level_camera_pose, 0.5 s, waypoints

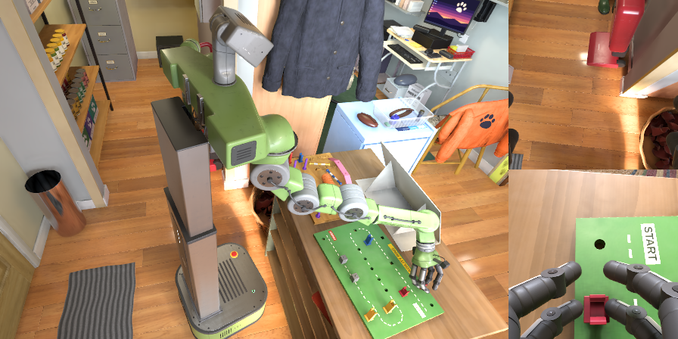R 703 1039 481, 19 81 -55, -94 -1 -34, 17, tips 18 -17 147, 18 16 147, -18 17 147, -18 -17 147. L -287 779 1415, -16 87 47, 95 0 32, 126, tips 18 74 147, 18 -74 147, -18 -74 147, -18 74 147. Base. Camera 1093, 4 70 71, 100 -6 0
R676760370519581445406499466017t500500500i500500500m500500500r500500500 L428695604484587547595500532126t500500500i500500500m500500500r500500500 B500500500

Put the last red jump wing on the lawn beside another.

R675754370519581445406499466018m500499500
